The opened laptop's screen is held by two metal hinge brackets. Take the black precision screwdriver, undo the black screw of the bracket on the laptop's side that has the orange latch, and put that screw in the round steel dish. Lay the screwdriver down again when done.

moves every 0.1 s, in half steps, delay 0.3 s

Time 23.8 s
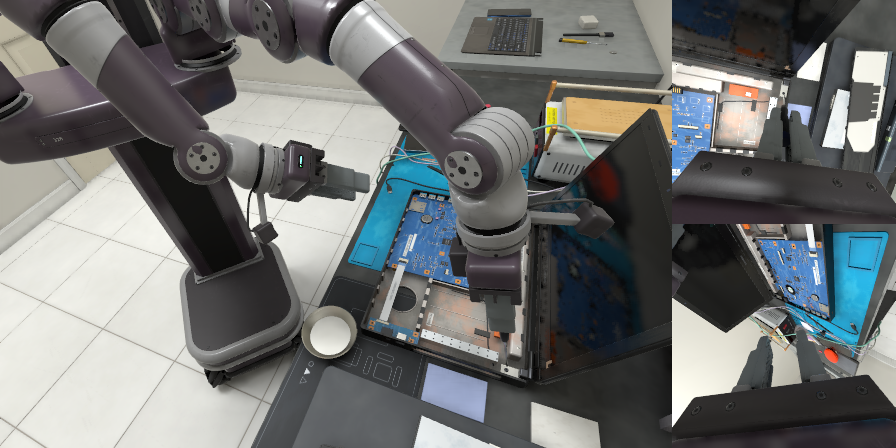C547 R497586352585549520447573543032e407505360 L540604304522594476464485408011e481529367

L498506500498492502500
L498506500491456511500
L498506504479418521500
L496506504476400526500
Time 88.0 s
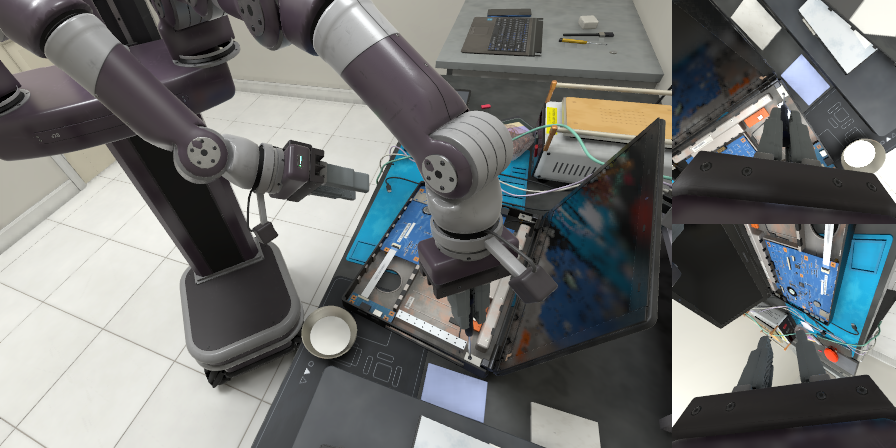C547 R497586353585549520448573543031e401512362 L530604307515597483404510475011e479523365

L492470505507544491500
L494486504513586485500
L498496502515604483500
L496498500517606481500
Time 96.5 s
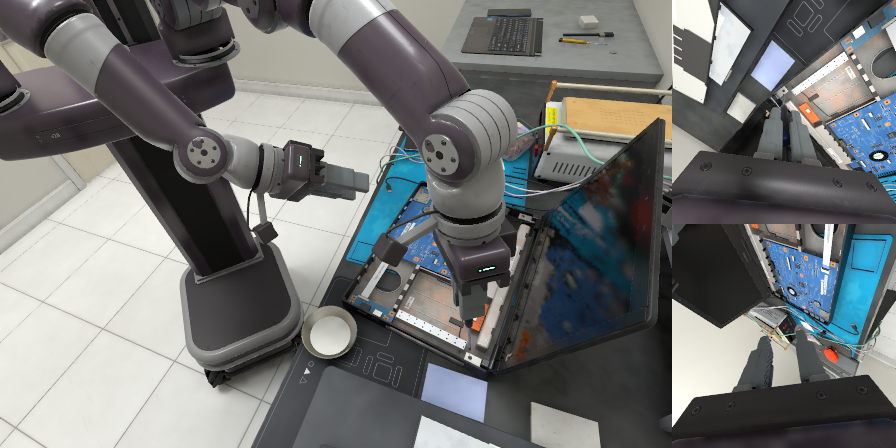C547 R497586353585549520448573543031e401512362 L530600307514598484510515598011e478519366

L498498504515606481500
L498496500517608481500
L498496500517606481500
L498498502515608481500
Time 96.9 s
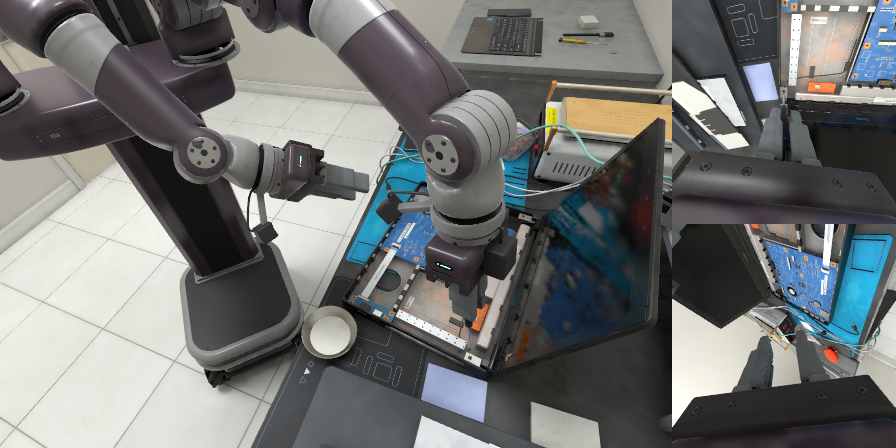C547 R497586353585549520448573543031e401512362 L530600308514597483580499560011e478518366

L498496500515606481500
L496496500515608479500
L496496500515606481500
L496496502515606481500
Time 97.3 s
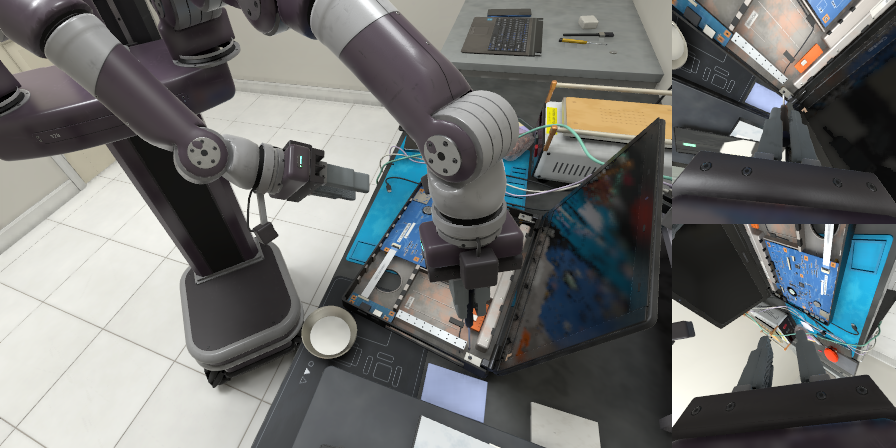C547 R497586352585549520448573543031e401512362 L530600308514598483597483482011e479519366

L498498502515608481500
L498496500515608481500
L496498500515606481500
L494498500515608479500
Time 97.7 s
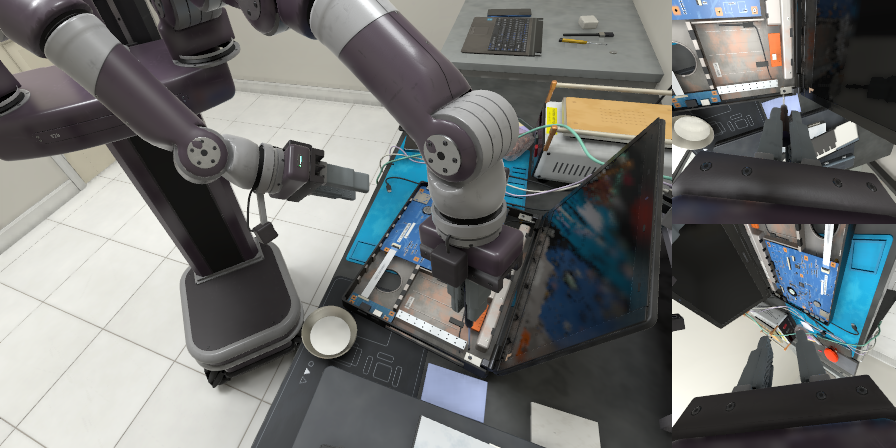C547 R497586352585549520448573543031e401512362 L530600307514598483550478416011e479519366

L496498500515600481500
L498502500509560489500
L498510500504522496500
L498506500
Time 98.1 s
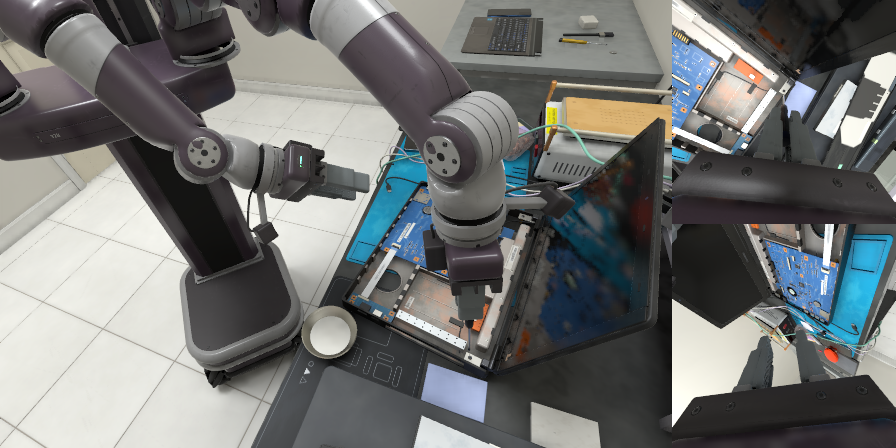C547 R497586352585549520448573543031e401512362 L530600307515597483472488405011e478519366

hold
hold
hold
hold
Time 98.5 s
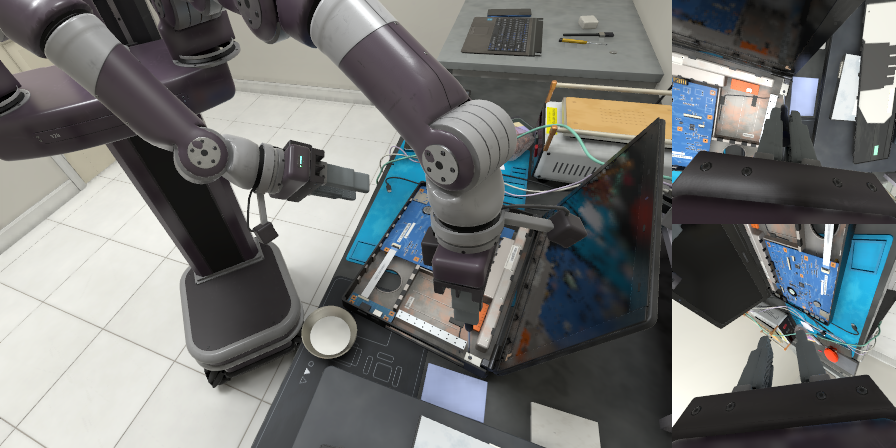C547 R497586352585549520448573543031e401512362 L530602307515598484454492411011e478521366

L500506500
L500512498
L500512498
L500506500
L496506502
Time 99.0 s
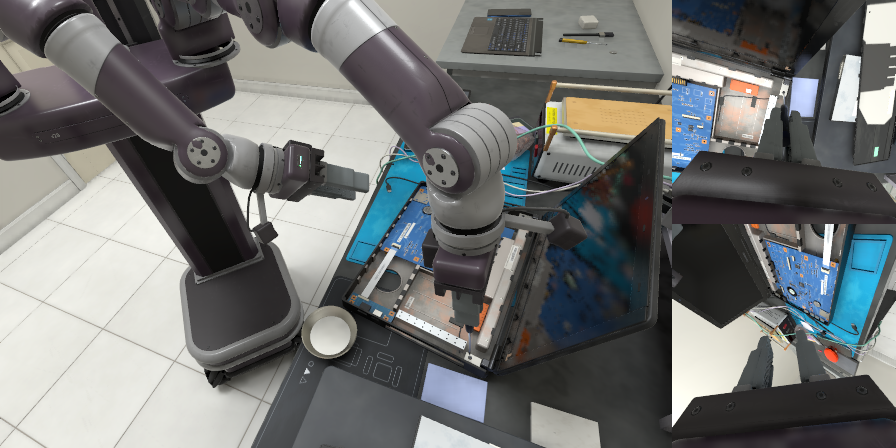C547 R497586353585549520448573543031e401512362 L530603307515598484455492411011e478522365

L496506504498494500500
L496506504493456509500
L496506506487414517500
L496506506485396519500
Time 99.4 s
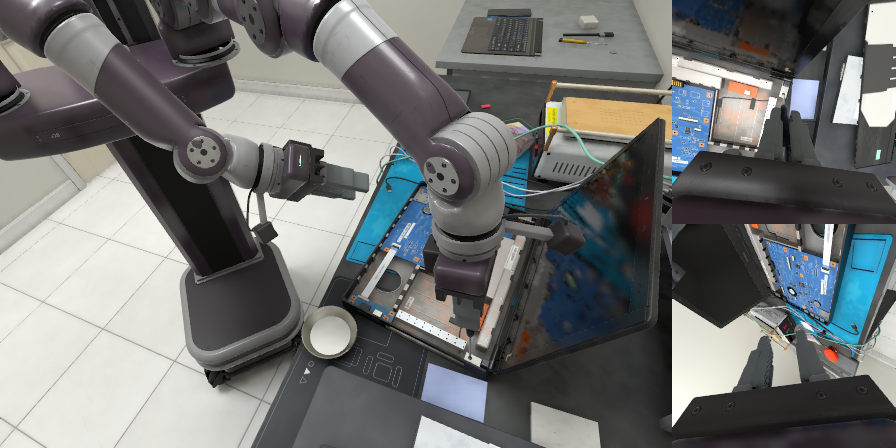C547 R497586353585549520448573543031e401512362 L531604306515597483456492411011e479525365

L494508504485392519500
L496506504487392521500
L496506504485392521500
L496506504485392521500
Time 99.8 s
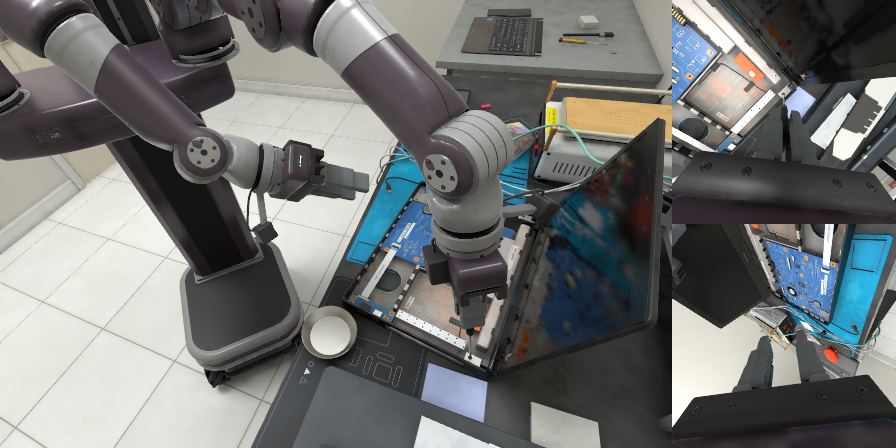C547 R497586353585549520448573543031e401512362 L531604307515597482526479406011e479524366

L494506504485392519500
L494508504485390519500
L496506504485392521500
L496506504485392521500
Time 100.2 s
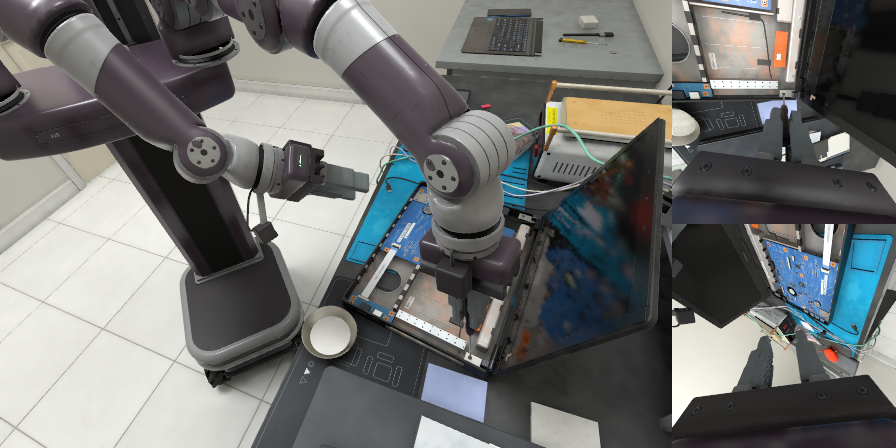C547 R497586353585549520448573543031e401512362 L531604307515597483588479458011e479524366

L496506504485392521500
L494508504485390519500
L494508504485390519500
L494508504485392519500
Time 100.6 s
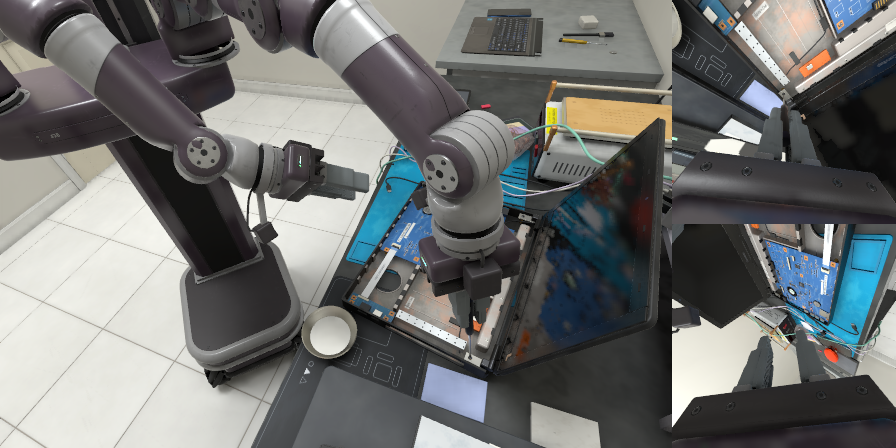C547 R497586353585549520448573543031e401512362 L531604307515597483593492537011e479524366

L496508504485392521500
L494508506483390521500
L496508504485390521500
L494508504485392521500
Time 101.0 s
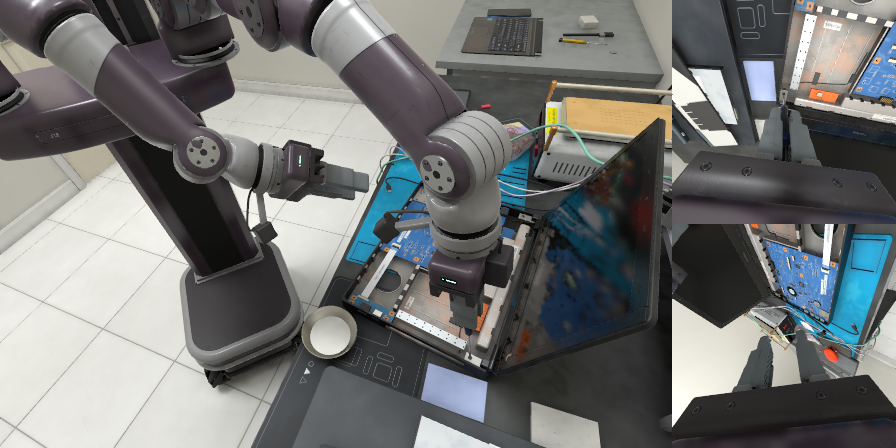C547 R497586353585549520448573543031e401512362 L530604307515597483536510593011e479524366

L494508504485392519500
L494508504485392519500
L494508504485392521500
L494508504485392521500
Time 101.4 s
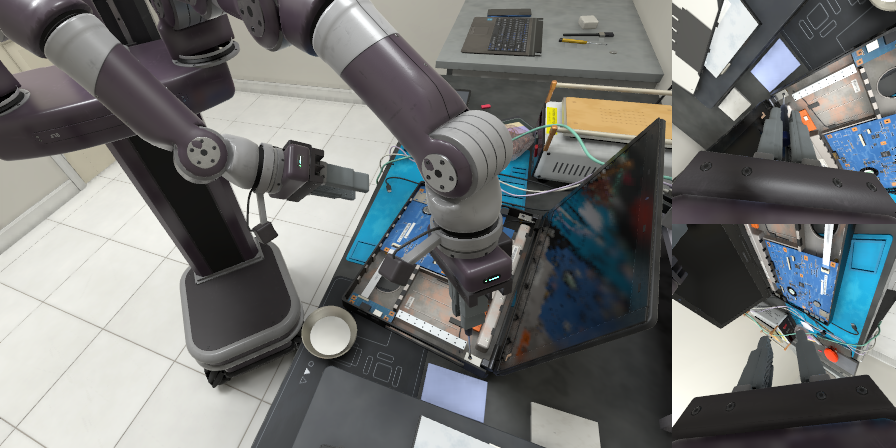C547 R497586353585549520448573543031e401512362 L530604307515597482455523587011e479523366

L494508504485392521500
L494508504485392521500
L496506504487398521500
L498504502493436515500
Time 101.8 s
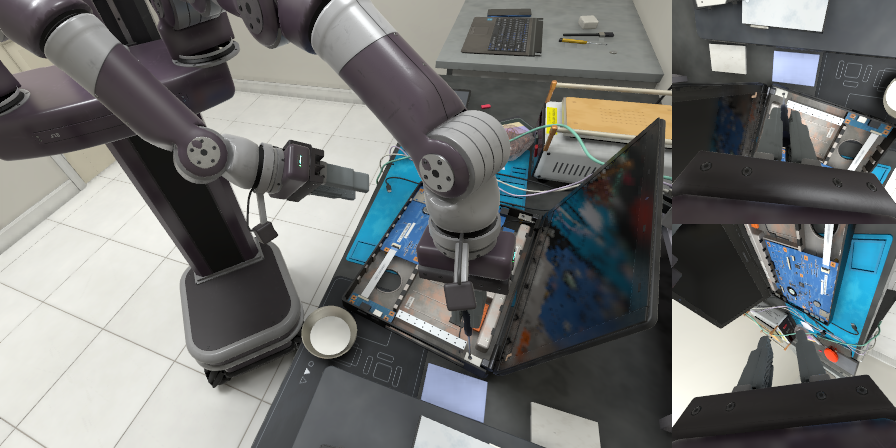C547 R497586353585549520448573543031e401512362 L530604307515597482408521534011e479523366

L498504502498476506500
hold
hold
hold
